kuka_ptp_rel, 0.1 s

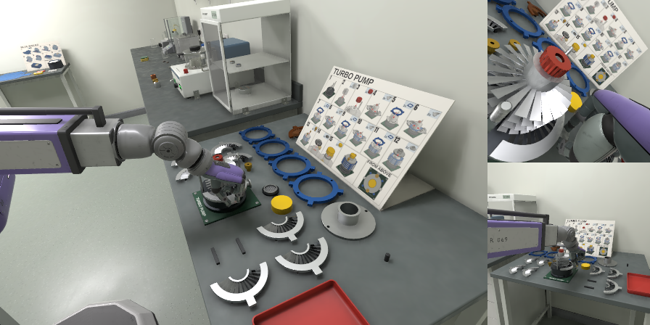R joints 28 82 54 4 -45 -19, 624 -279 65, -4 -12 -99, 97 -23 -1, 0, tips 15 35 121, 16 59 122, 7 33 70, -8 29 64, -17 31 56. Torso joints 689. Base. Camera 401 -760 516, 41 73 -54, 83 -54 -11

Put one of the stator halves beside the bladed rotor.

PTP_REL {A1 -0.25, A2 -0.01, A3 -0.8, A4 -0.21, A5 0.03, A6 0.35}
